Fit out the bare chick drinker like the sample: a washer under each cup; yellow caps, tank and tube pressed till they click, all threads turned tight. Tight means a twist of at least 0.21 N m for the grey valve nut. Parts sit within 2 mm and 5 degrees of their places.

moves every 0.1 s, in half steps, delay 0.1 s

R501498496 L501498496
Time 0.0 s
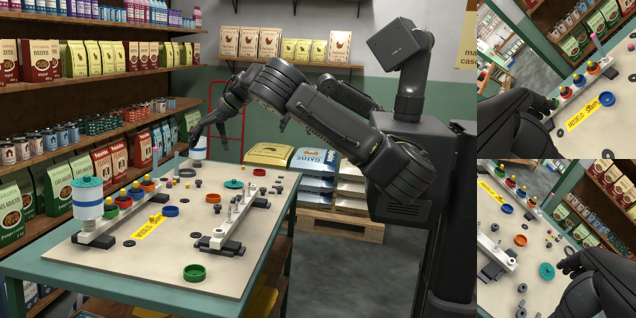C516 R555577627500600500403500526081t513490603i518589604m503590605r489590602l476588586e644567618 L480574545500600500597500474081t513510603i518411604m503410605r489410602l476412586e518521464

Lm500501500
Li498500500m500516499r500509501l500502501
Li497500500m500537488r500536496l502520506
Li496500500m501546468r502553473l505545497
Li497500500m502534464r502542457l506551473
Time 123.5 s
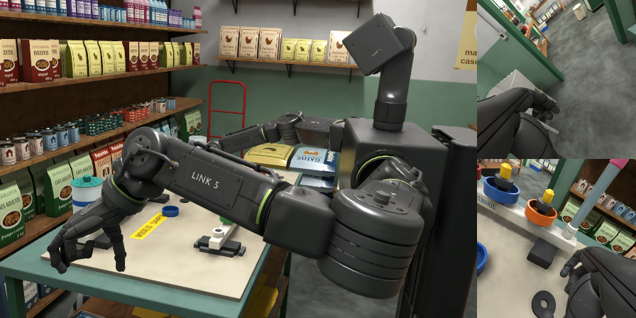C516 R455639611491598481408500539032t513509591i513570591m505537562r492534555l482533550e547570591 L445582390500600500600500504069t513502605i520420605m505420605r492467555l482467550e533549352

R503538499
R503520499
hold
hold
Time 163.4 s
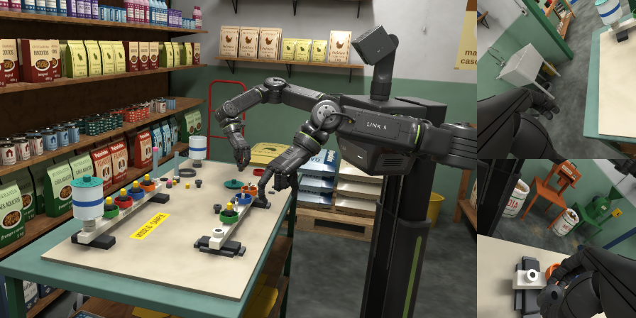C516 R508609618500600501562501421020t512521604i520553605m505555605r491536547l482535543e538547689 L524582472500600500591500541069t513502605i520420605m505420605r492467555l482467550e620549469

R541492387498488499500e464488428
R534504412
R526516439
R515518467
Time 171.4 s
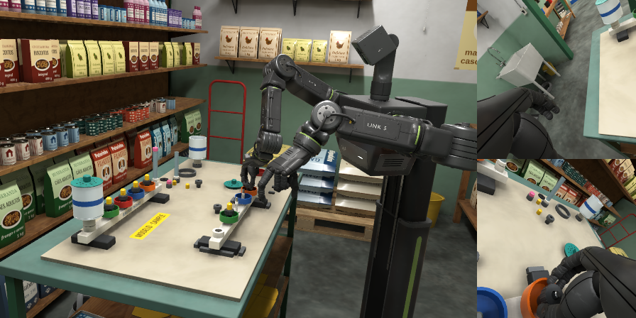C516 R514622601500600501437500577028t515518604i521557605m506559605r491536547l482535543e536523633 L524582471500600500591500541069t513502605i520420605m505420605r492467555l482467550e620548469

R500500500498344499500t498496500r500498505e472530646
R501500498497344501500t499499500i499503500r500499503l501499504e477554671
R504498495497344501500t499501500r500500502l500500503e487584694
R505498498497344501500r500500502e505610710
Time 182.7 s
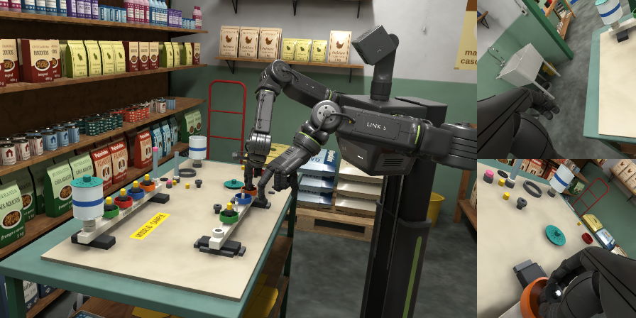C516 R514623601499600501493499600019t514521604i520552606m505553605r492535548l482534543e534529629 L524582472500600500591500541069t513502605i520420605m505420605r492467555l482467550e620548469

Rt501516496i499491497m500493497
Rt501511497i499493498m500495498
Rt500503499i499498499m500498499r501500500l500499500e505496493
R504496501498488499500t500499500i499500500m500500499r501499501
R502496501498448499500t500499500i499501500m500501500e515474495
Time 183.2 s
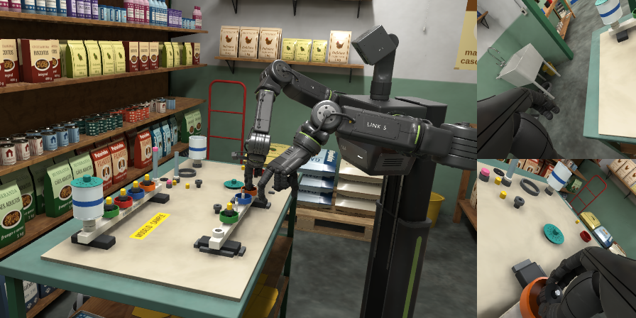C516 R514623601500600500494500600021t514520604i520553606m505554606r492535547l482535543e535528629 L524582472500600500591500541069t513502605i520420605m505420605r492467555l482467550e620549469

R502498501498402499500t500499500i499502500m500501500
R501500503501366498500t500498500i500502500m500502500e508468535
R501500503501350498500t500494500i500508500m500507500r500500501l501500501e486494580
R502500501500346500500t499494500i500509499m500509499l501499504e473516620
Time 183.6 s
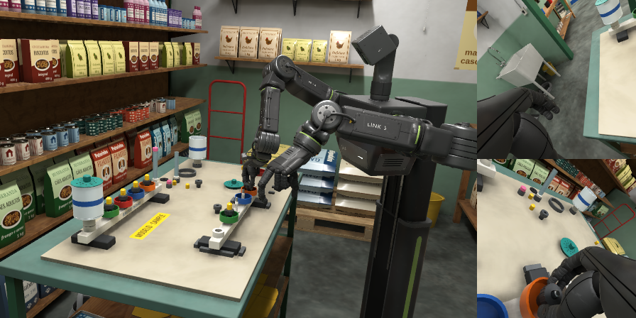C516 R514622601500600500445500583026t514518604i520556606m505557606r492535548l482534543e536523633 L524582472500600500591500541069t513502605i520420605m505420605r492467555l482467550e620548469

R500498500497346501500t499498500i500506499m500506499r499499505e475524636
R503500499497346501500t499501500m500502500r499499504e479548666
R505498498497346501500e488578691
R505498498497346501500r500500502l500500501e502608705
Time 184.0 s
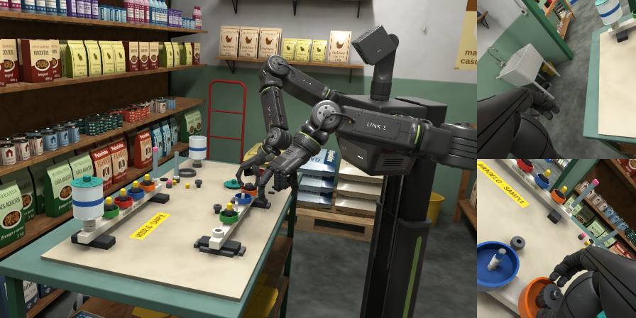C516 R513622600501600500401501512037t513514604i520564605m505564605r492534552l482533547e532530658 L524582472500600500591500541069t513502605i520420605m505420605r492467555l482467550e620549469

R502498501497346501500l500500501e521614695
R500498506497348501500r500500502l500500501e534598655
R500500506497352501500r500500502l500500501
R500498504495370502500l500500501e521490534
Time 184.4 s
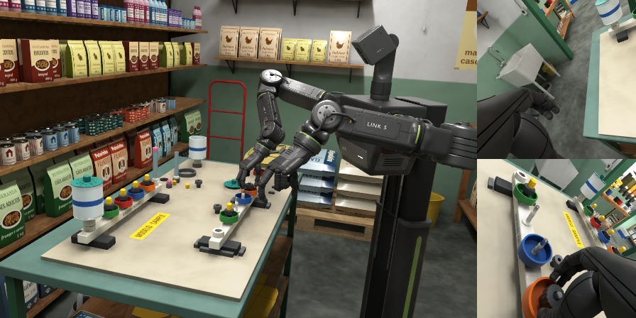C516 R514623600502600502426503433036t513515604i520564605m505564605r492533554l482533548e536544684 L524582472500600500591500541069t513502605i520420605m505420605r492467555l482467550e620549469

R497496501493390502500l500500501e509486510
R494494498493408502500l500500501e501528513
R494496498496408500500
R499498502496392500500
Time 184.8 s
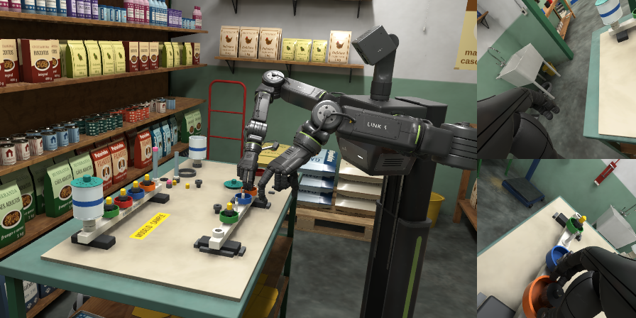C516 R514622600501600502479502402036t513515604i520564605m505564605r492534555l482533549e537546686 L524582472500600500591500541069t513502605i520420605m505420605r492467555l482467550e620549469

R503498503496376499500l501500501
R506498502496360499500
R506496500494362498500e462552427
R507496498496398499500
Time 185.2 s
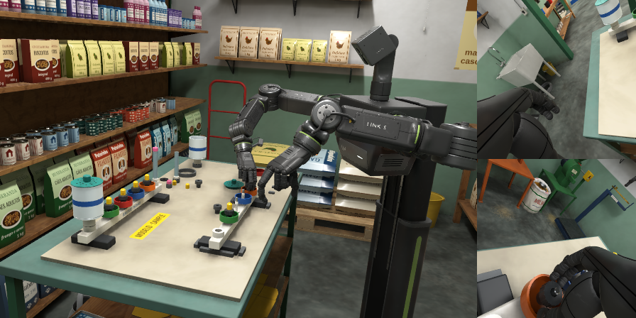C516 R514623601500600502545502410036t513515604i520564605m505564605r492534555l482533550e533558681 L524582472500600500591500541069t513502605i520420605m505420605r492467555l482467550e620549469

R504496500496442499500
hold
hold
hold
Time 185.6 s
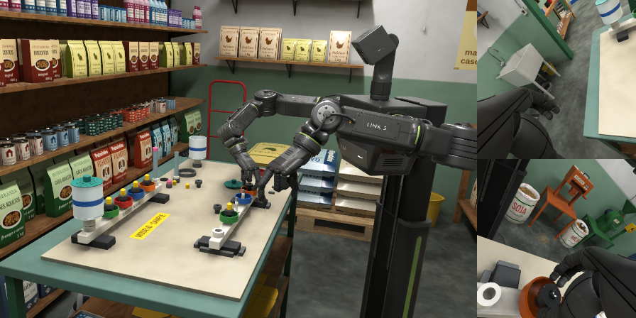C516 R514622600501600500573499431036t513515604i520564605m505564605r492534555l482533550e531560676 L524582472500600500591500541069t513502605i520420605m505420605r492467555l482467550e620548469

Rm500499500
R502500501t500505500i500495500m500495500
R502500501501502503500m500495500
Rt500505500i500495500m500495500
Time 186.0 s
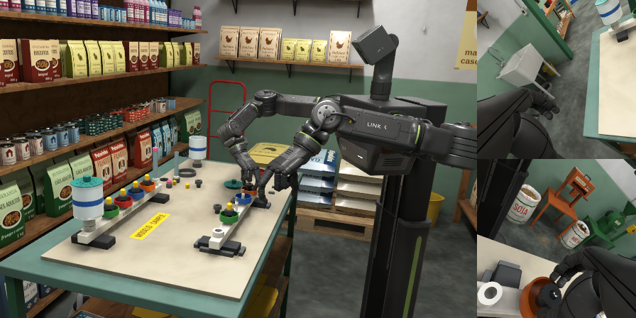C516 R514622600501600500573499431031t513517604i520561605m505561605r492534555l482533550e531560676 L524582472500600500591500541069t513502605i520420605m505420605r492467555l482467550e620548469

Rt500499500i500495500m500495500
Rt500499500i500495500m500495500
R503500503500510500500i500495500m500495500
R501500503502548501500i500495500m500495500
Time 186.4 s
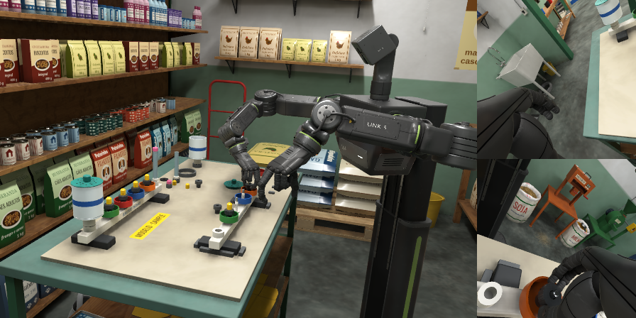C516 R514622600500600500572500431025t513517605i520555605m505554606r492534555l482533550e531560677 L524582472500600500591500541069t513502605i520420605m505420605r492467555l482467550e620548469

R499500502502592501500i500495500e526478555
R499500504499624502500t500509498i500497499m500496498
R499498504497636501500t501518496i499494497m500492496r500500498l500500498e534440556
R499498504495630502500t502523493i498490496m500489494
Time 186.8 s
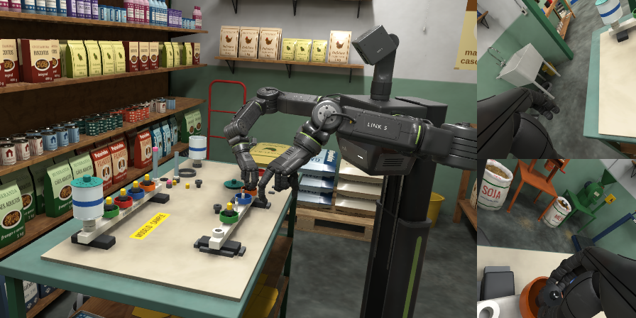C516 R514623600499600503532503405021t513519604i520553606m505554606r492534555l482533550e535555685 L524582472500600500591500541069t513502605i520420605m505420605r492467555l482467550e620548469

R501498503496616500500t502520494i498489496m500487494r500500497l500500498e518442515
R504498501496606500500m499487494l500500498e512494518
R504498501496612499500r500500498e508548524
R501498503497630501500r500500498l501500498
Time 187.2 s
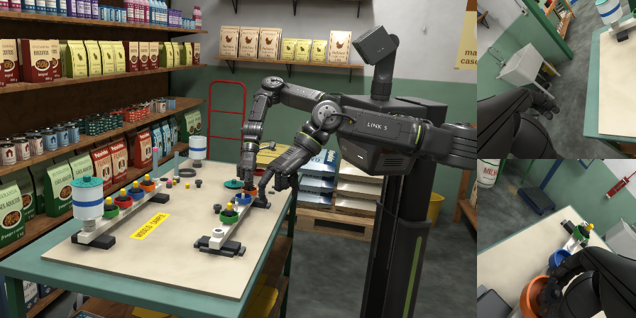C516 R514623600500600502468502405019t512521604i520552605m505554605r492533552l482533547e538550689 L524582471500600500591500541069t513502605i520420605m505420605r492467555l482467550e620549469

R499496504496646505500r500500498e479560472
R499496504496656505500e460522431
R499496502496658505500m500486494r500500498l500500498e448472385
R501496503499658504500e449406339
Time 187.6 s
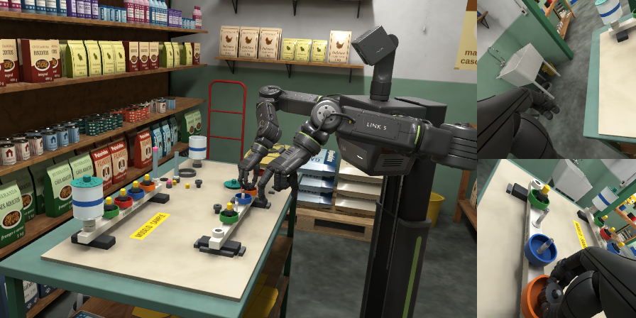C516 R514623600502600501411502455019t512522604i521553605m504554606r492533550l483533545e533556681 L524582472500600500591500541069t513502605i520420605m505420605r492467555l482467550e620549469

R501496503500658504500e468358301
R500496506502658505500e494356288
R502494507504658506500t504518495r500501499l500501499e516384303
R502494507505658504500e527424330
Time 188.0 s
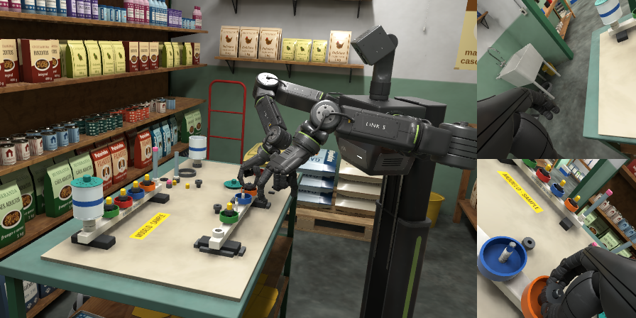C516 R514623600502600499408502539019t512522604i521552605m505554605r492533549l482533544e529535651 L524582472500600500591500541069t513502605i520420605m505420605r492467555l482467550e620549469

R502496505503658503500e528456361
R502496505501658503500e527476386
R503494503501628503500t501520494m500488495r499501499l500501500e521490418
R504494501501580503500
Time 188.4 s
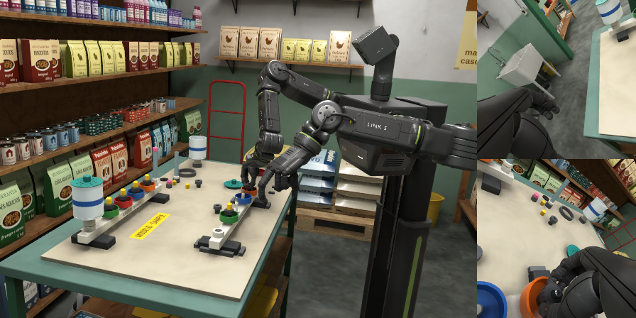C516 R514623601500600500470500595019t514520604i520552605m505553605r492534548l482534543e534529632 L524582472500600500591500542069t513502605i520420605m505420605r492467555l482467550e620548469

R502496501500536500500
R502496501
Ri498491497r500501499
hold
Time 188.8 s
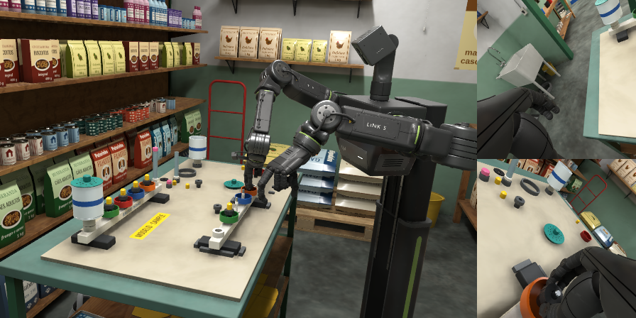C516 R514623601500600500495500600019t513521604i520552605m505553606r491535547l482535543e534529630 L524582472500600500591500541069t513502605i520420605m505420605r492467555l482467550e620549469

Rt501514496i498493498m500491496r500501500
R504496501t500504499i500498499m500497499r500499500e504496491
R504496501500488500500t500499500i500500499m500501500e509488488
R502496501500448500500t500498500i500501500
R501498503500402500500t500498500i500501500m500501500
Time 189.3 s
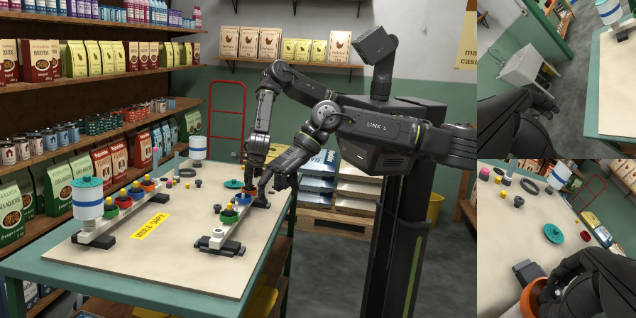C516 R514622601500600500491500600022t513520604i521554605m505555606r491535547l482535543e535527628 L524582472500600500591500541069t513502605i520420605m505420605r492467555l482467550e620549469

R501500503500366500500t500498500i500502500m500502500e508468535
R501500503500350500500t500494500i500507500m500508499r500500501l500500501e489488579
R502498501500346500500t500494500i500508500r500499503l500498502e474514617
R503498499500344500500t500497500i499506500r500499506l501498505e475524636
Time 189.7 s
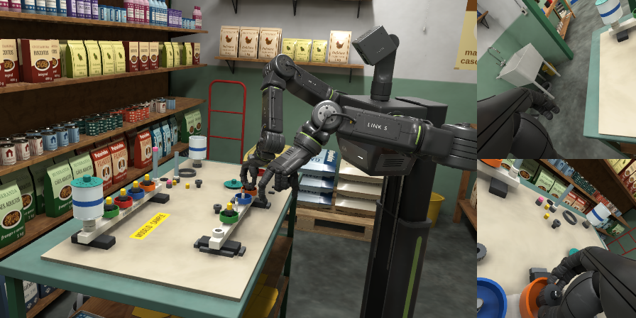C516 R513622601500600500429500570032t513515604i521559605m505560606r491534548l482535544e535524638 L524582471500600500591500541069t513502605i520420605m505420605r492467555l482467550e620548469

R503500499498344499500t500501500l500499503e478550663
R503498497498344499500e487580688
R505498498497346501500r500500502l500500501e502606706
R501498503497346501500r500500502e522614693
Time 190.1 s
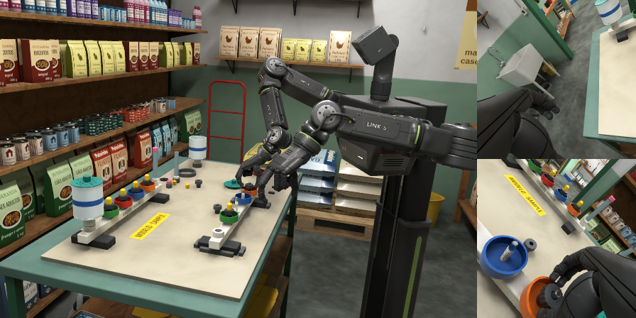C516 R514623600502600501400502490036t513515604i520563605m505564605r492533553l481534547e532534666 L524582472500600500591500541069t513502605i520420605m505420605r492467555l482467550e620548469

R500500506497348503500l500500501e534596655
R500500506497352501500l500500501e532540594
R500498504495372502500r500500501l500500501
R497496501495396502500e508464497
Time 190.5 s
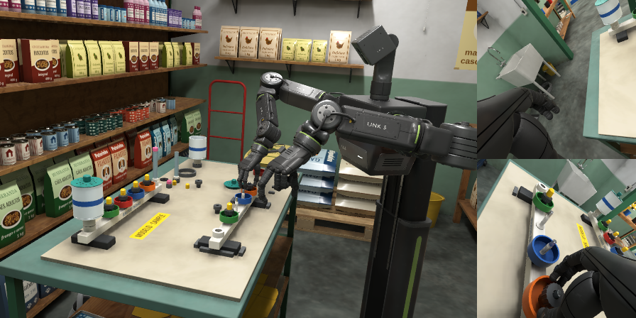C516 R515623601502600503441503419036t513515604i520563605m505564605r492533555l481533549e537543685 L524582472500600500591500541069t513502605i520420605m505420605r492467555l482467550e620549469

R494494498495414502500l501500501e500498500
R494496498497420501500e495560518
R500498500498402499500e490606520
R502498505498378499500
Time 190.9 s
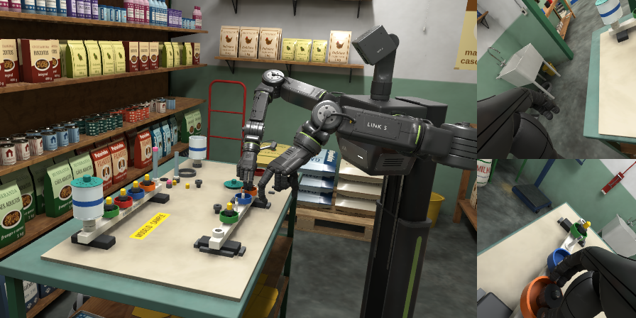C516 R514623600499600502487502401036t513515604i520563605m505564605r492533556l482533550e536548686 L524582472500600500591500541069t513502605i520420605m505420605r492467555l482467550e620548469

R504498506497358497500
R506496502495352496500e462556427
R507496498495386496500
R505496498496432499500
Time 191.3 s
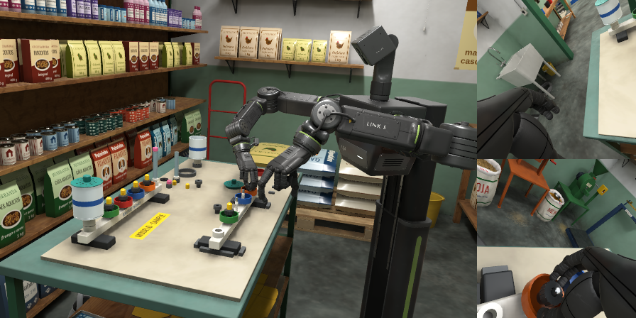C516 R514623601500600501558501419036t513515604i520563605m505564605r492533556l482533550e532559679 L524582472500600500591500541069t513502605i520420605m505420605r492467555l482467550e620548469

hold
hold
hold
hold
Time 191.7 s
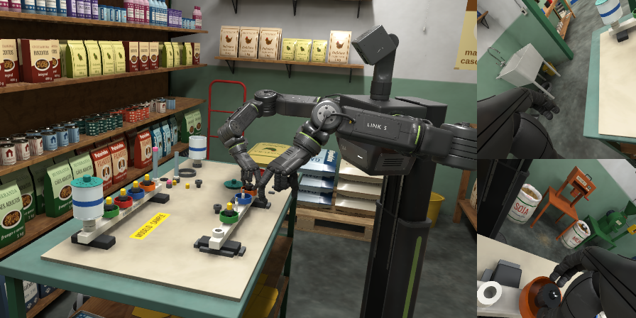C516 R514622600500600500573500432036t513515604i520563605m505564605r492533556l482533550e531560676 L524582472500600500591500541069t513502605i520420605m505420605r492467555l482467550e620548469

Rt500505500i500496500m500495500
R504500501500502500500
Ri500496500m500495500
R503498503t500499500i500496500m500495500
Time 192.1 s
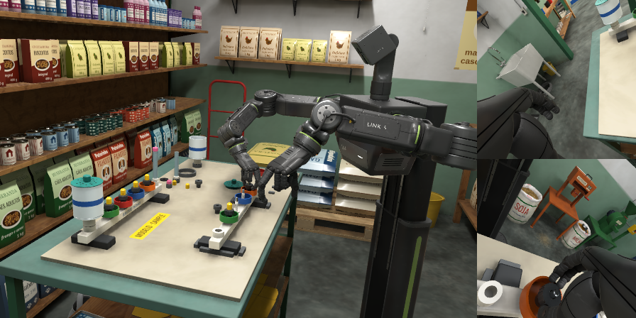C516 R514623600500600500573500432028t513518604i520559605m505559605r492533556l482533550e531560676 L524582472500600500591500541069t513502605i520420605m505420605r492467555l482467550e620548469

R503498503500502500500t500499500i500496500m500495500
R501498503500510500500i500496500m500495500
R502500501500548500500i500496500m500495500e513486528
R499500502501592503500i500496500m501500500
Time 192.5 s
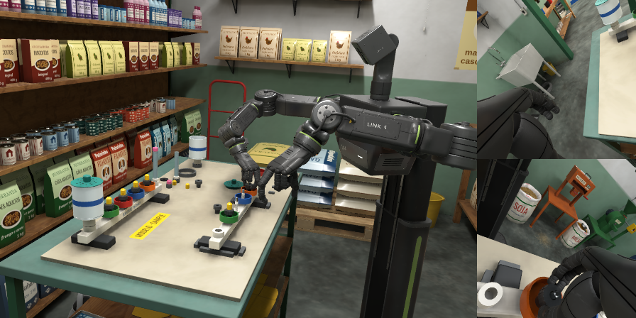C516 R514622600500600500571500429025t513517604i520555605m505554606r492533556l482533550e531559678 L524582472500600500591500541069t513502605i520420605m505420605r492467555l482467550e620548469

R499500504499624502500t500502500i500501500m500499499e535452565
R499498504499636502500t501511498i499497499m500495498r500501499
R501496503496628500500t501519495i499492497m499491496r500500497l500500498
R502496501496614500500t502522494i498489497m499488495e517432511
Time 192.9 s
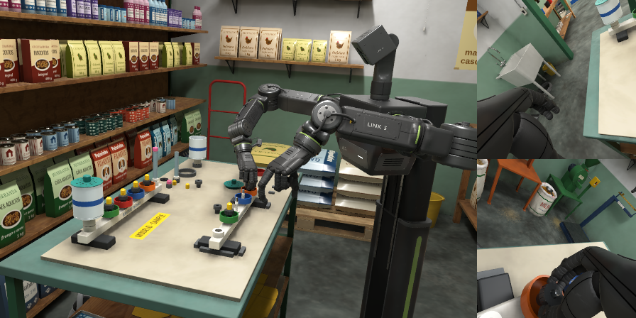C516 R514623600499600503514503401022t513520604i520555605m505554606r492534555l482533549e536550686 L524582472500600500591500541069t513502605i520420605m505420605r492467555l482467550e620549469

R504496500496602500500t502520494i498489496m499487495e511482515
R504496500496604499500t502520494i498488496m500487495r500500498l501500498e507542526
R502496501497622501500r500500498
R499496504497642503500i499490497r500500498l500500498
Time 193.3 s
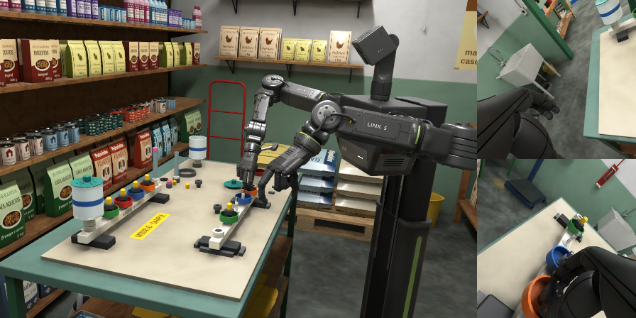C516 R514623600501600502457503410019t512521604i519553605m505554606r492533552l482533547e537551689 L524582472500600500591500541069t513502605i520420605m505420605r492467555l482467550e620548469

R499494504496654505500e465538441
R499494502496658505500m499486494r500500498l500500498e451494400
R500496500499658504500e448432347
R501496503501658503500e463378308
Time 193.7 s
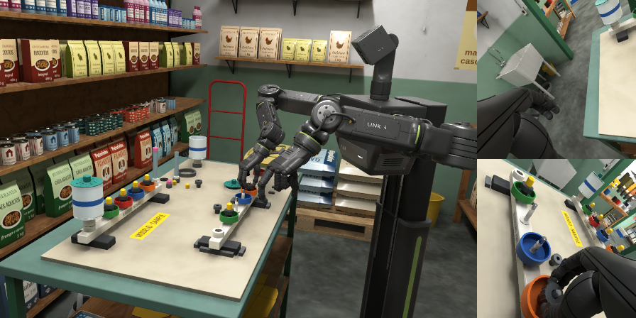C516 R514623600502600500404502471019t512522604i520553605m505554606r492533550l482533545e531552676 L524582472500600500591500541069t513502605i520420605m505420605r492467555l482467550e620548469

R500496504503658503500r500501498l500501499e488360292
R502494507505658504500e512376303
R502494507505658504500e524416327
R503494508504658501500e530446357
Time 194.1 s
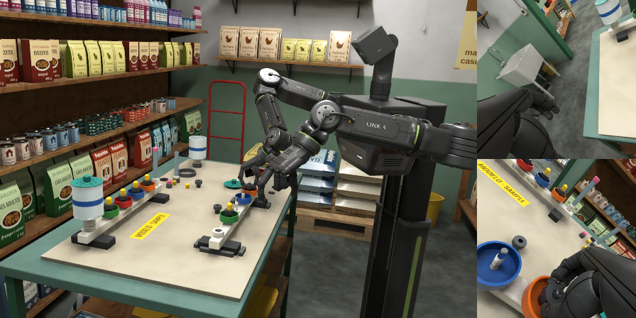C516 R513623601501600499416501554019t512522604i520553605m504554606r492534548l482534543e530533646 L524582472500600500591500541069t513502605i520420605m505420605r492467555l482467550e620549469

R504494506502658501500e528472382
R505494504502638501500e523486412
R506494502502590501500
hold
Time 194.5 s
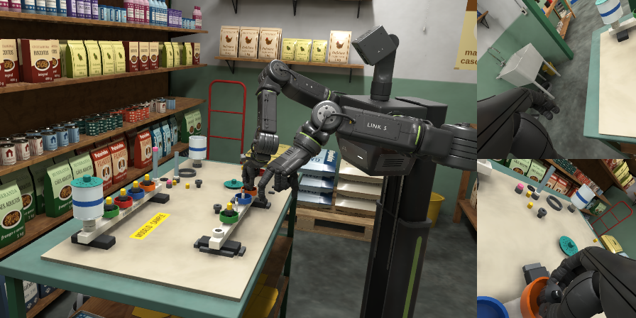C516 R514623601500600500483500599019t513521604i520552605m504553605r492534548l482534543e534529630 L524582472500600500591500542069t513502605i520420605m505420605r492467555l482467550e620548469

R504494501500514500500
Rt500515496i499494498m501490496r500501499l500501499
hold
Rt500512497i499495499m500492497
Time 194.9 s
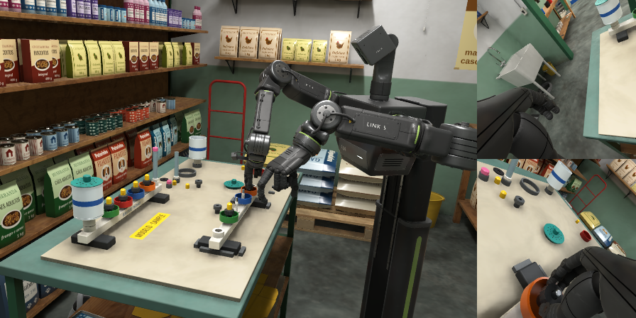C516 R514623601500600500495500600020t513521604i520553605m506553606r492535547l482535543e534529629 L524582472500600500591500541069t513502605i520420605m505420605r492467555l482467550e620548469

Rt500505499i500498499m499497498e505494493
R504494501498494499500t500499500i500500499m499500500r500499501l500499501
R504494501498456499500t500499500i500501500m499501500e514476492
R501496503500410500500t500498500i500501500m500501500
R501500503500372500500t500498500i500502500m500502499e511466528
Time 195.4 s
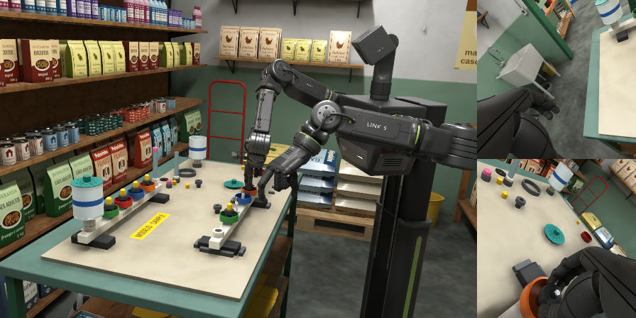C516 R514622601500600500484500599024t513519605i520555605m504555606r492534548l481534543e536526629 L524582472500600500591500541069t513502605i520420605m505420605r492467555l482467550e620548469

R501500503500352500500t500496500i500505500m500505499e492486570
R502500501500346500500t500495500i500508500m500508499r500500503l500500502e474512617
R503498499500344500500t499498500r500499503l501499503e475520632
R503498499497346501500r500500505l500499502e477544660
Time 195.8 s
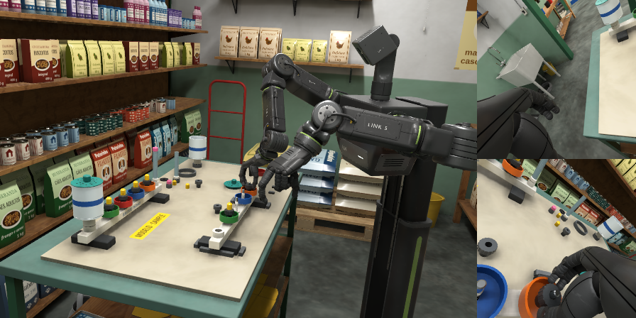C516 R514622601501600501418500557034t513514605i520561605m505562605r492534550l481534545e534525643 L524582472500600500591500541069t513502605i520420605m505420605r492467555l482467550e620548469

R503498497497346501500m501501500l501498503e486572685
R505500498497346501500t500501500e499602708
R502498501497346501500r500500502l501499502e520616698
R500498504497346501500e534604667
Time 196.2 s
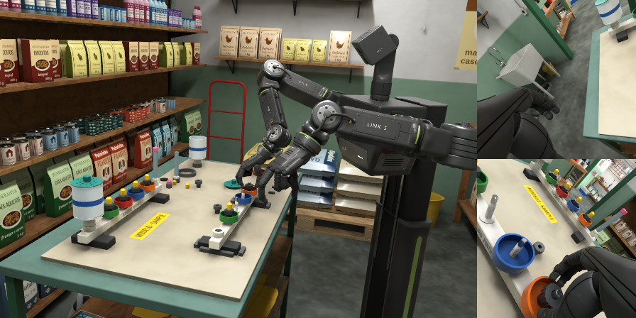C516 R514623600502600501403502474036t513515605i520563605m505564605r492534554l482532548e533538672 L524582472500600500591500541069t513502605i520420605m505420605r492467555l482467550e620549469

R500500506497350501500l500500501e535552610
R500498504495366502500
R497496501495390502500e510464502
R494494498495410502500r500500501l500501501e501494498
